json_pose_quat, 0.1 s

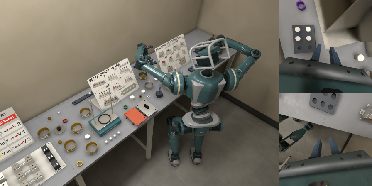R 400 -238 1005, 0 -1 -100, 91 -42 0, 27. L 551 338 913, 9 -46 -88, -98 -21 1, 29. Base. Camera -1059 616 2094, 70 -7 -71, -10 -99 0
{"right": {"position": [0.400, -0.238, 1.005], "rotation": [0.002, 0.844, 0.537, -0.002], "gripper": 0.027}, "left": {"position": [0.551, 0.338, 0.913], "rotation": [0.155, 0.756, -0.608, 0.184], "gripper": 0.029}, "base": [0.000, 0.000, 0.000]}

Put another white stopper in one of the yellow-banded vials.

{"right": {"rotation": [0.001, 0.844, 0.537, -0.003]}, "left": {"position": [0.594, 0.331, 0.899], "rotation": [0.144, 0.782, -0.575, 0.195]}, "base": [0.000, 0.000, -0.001]}
